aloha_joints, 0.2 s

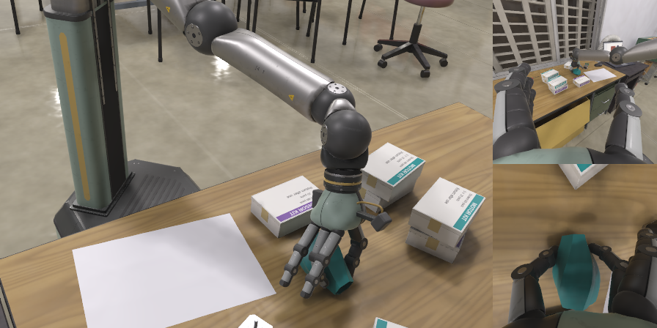R joints 56 22 18 26 42 -61 61, 655 -668 33, 12 -38 -92, -66 -72 21, 42, tips 0 -32 145, 23 94 136, 0 28 146, -23 94 136. L joints 31 32 -10 115 -65 13 146, 528 27 368, 19 -98 -7, -98 -18 -5, 126, tips 0 76 145, 23 -74 147, 0 -74 147, -23 -74 147. Torso joints 694. Camera 577 -1246 646, -12 80 -59, 98 20 7
[0.547, 0.553, -0.175, 2.000, -1.131, 0.231, 2.551, 1.00, 0.000, 0.076, 0.145, 0.023, -0.074, 0.147, 0.000, -0.074, 0.147, -0.023, -0.074, 0.147, 0.985, 0.393, 0.305, 0.462, 0.736, -1.073, 1.060, 0.34, 0.000, -0.032, 0.145, 0.023, 0.094, 0.136, 0.000, 0.028, 0.146, -0.023, 0.094, 0.136, 0.694]

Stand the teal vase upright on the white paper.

[0.547, 0.553, -0.175, 2.000, -1.131, 0.231, 2.551, 1.00, 0.000, 0.076, 0.145, 0.023, -0.074, 0.147, 0.000, -0.074, 0.147, -0.023, -0.074, 0.147, 0.975, 0.388, 0.307, 0.485, 0.752, -1.083, 1.044, 0.22, 0.000, -0.028, 0.144, 0.023, 0.090, 0.138, 0.000, 0.023, 0.145, -0.023, 0.090, 0.138, 0.694]
